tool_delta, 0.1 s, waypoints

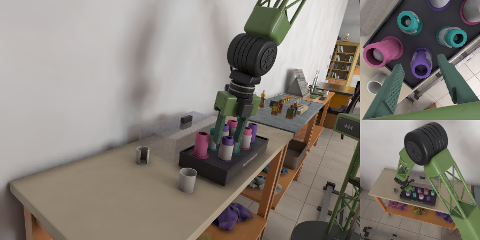R 160 234 625, -6 99 13, 92 0 40, 59. Base. Camera 332, 3 29 96, 99 -11 0

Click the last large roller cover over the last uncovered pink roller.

R501494476499500501500 B500501500
